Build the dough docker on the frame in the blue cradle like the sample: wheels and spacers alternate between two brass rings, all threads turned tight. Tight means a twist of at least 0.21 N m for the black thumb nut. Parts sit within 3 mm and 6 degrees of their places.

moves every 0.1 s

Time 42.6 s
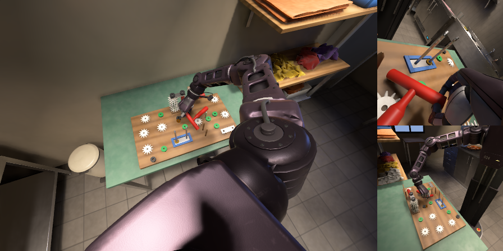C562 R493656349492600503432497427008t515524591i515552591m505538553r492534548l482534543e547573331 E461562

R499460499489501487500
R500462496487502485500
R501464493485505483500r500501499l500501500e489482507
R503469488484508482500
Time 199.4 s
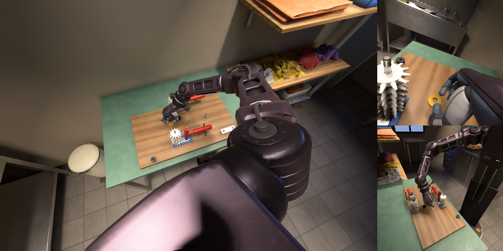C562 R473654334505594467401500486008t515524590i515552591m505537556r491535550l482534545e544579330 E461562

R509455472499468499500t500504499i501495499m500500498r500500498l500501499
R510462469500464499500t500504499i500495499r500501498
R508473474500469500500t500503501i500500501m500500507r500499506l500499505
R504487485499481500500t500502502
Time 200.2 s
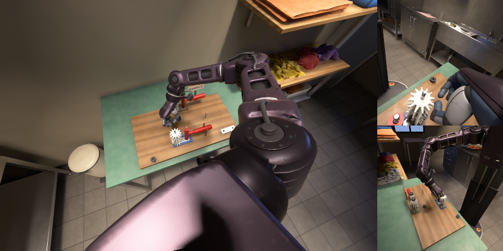C562 R477638322520594472419500441001t514528590i516548591m505536562r492534555l482533550e544573332 E461562

R501516509506500504500t500494501i499508501
R502530518509499507500t500491501i499511501
R502542525513499510500t500491501i499510500
R503550529515499512500t499494500
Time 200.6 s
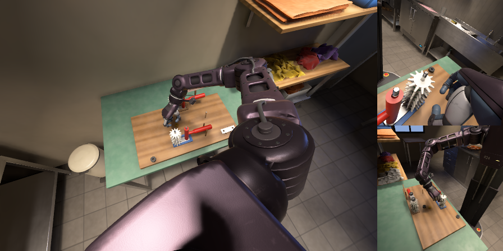C562 R478649329512598483420500440015t514520591i514559592m505537563r492534556l482533550e544577331 E461562

R503552530516499512500
R503546524514499510500t500499499
R501536517510499507500e492518493
R500521508506499504500
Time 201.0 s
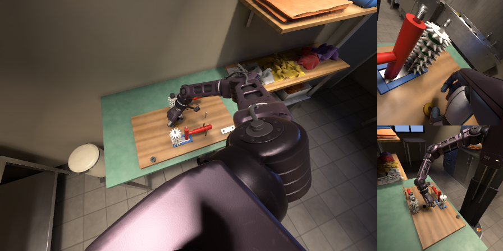C562 R479667340499600500421499439019t514517590i514561592m505537563r492534556l482533550e541586327 E461562

R499509503
hold
hold
R500504499
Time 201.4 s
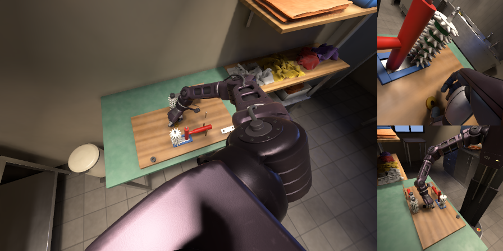C562 R479669341498600502421500439019t514517590i514561592m505537563r492534556l482533550e541587327 E461562

R500509499
R499511499
R499510499501501500500
R499507499
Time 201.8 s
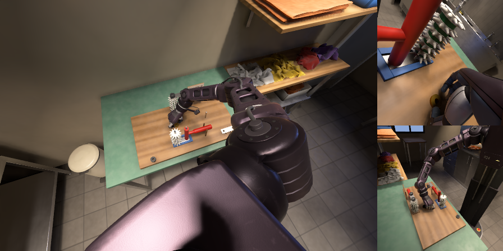C562 R479673341498600503421500439019t514517590i514561592m505537563r492534556l482533550e539589326 E461562

R500505499
R499502499
R498501498
R496500496
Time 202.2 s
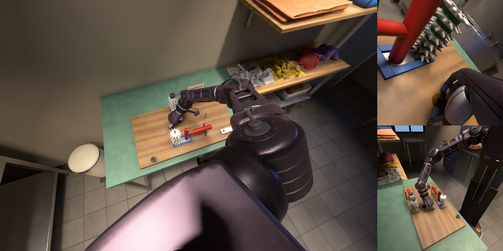C562 R478674341498600503421500439019t514517590i514561592m505537563r492534556l482533550e538590325 E461562

R494499494
R491499492
R490500492
R489500491
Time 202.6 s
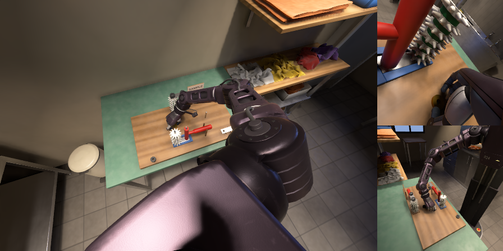C562 R475674339498600503421500439019t514517590i514561592m505537563r492534556l482533550e537591325 E461562

R489500491
R489500490
R490499491
R491499492
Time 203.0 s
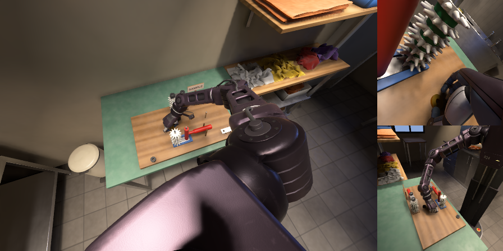C562 R471674335498600503421500439019t514517590i514561591m505537563r492534556l482533550e536591325 E461562

R493500494
R495500496
R497499497
R499497498
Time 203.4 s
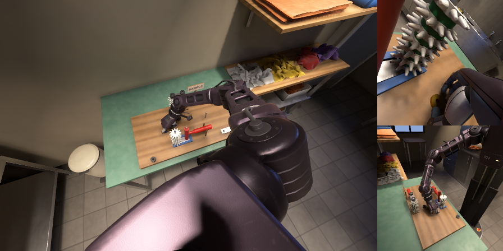C562 R469674334498600503421500439019t514517590i514561591m505537563r492534556l482533550e535591325 E461562

R500495500499501499500
R501492501498509499500e506491504
R500491501496519498500
R501491503489530495500
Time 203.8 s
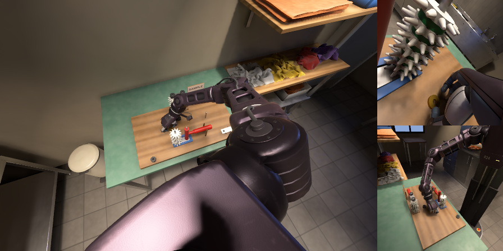C562 R470672334499600501414500449019t514517590i514561592m505537563r492534556l482533550e537589326 E461562

R501492505482538493500
R501494507475540494500
R501497507472537496500
R502499506476529499500
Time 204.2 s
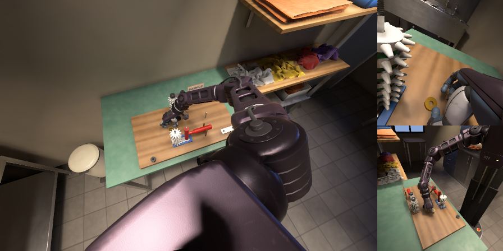C562 R470670336501597475400499491019t514517590i514561592m505537563r492534556l482533550e539589326 E461562

R502500504482521500500
R501500501491511501500
hold
hold
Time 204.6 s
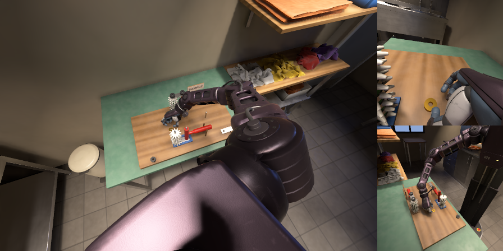C562 R470670337492589455401500517019t514517590i514561592m505537563r492534556l482533550e540591324 E461562

R500499499500500500500
hold
R500502497
R500507494
R500511492
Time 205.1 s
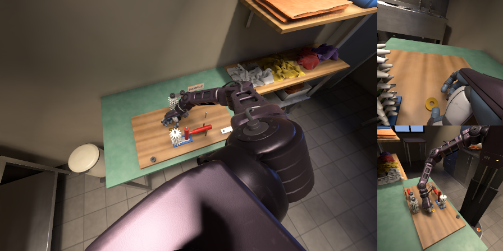C562 R470671336492589455401500517019t514517590i514561592m505537563r492534556l482533550e540592324 E461562

R500511492e497505498
R500509494
R499506496
hold
